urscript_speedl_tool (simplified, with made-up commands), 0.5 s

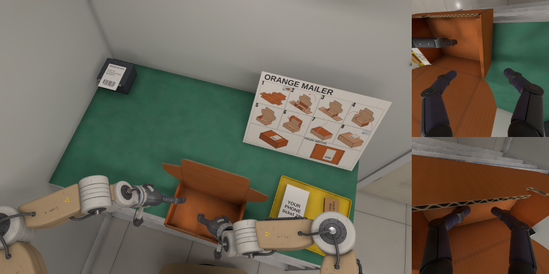R 18 1067 173, -29 86 42, -92 -38 12, 39, tips 0 -27 145, 0 28 147. L -119 977 229, 46 86 21, -87 38 32, 91, tips 0 53 146, 0 -54 147. Base. Camera 1896, 0 91 41, 100 0 0

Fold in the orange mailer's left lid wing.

right: speedl(in_tool([0.000, 0.000, 0.000, 0.00, 0.00, 0.00]), a=5)
right: rq_move(136)
right: set_thumb([0.000, 0.002, 0.000])
right: set_index([0.000, 0.000, 0.000])
left: speedl(in_tool([-0.104, 0.004, -0.115, 0.73, 0.08, 0.30]), a=5)
left: rq_move(74)
left: set_thumb([0.000, 0.000, 0.000])
left: set_index([0.000, 0.000, 0.000])
set_base([0.000, 0.000, 0.000])
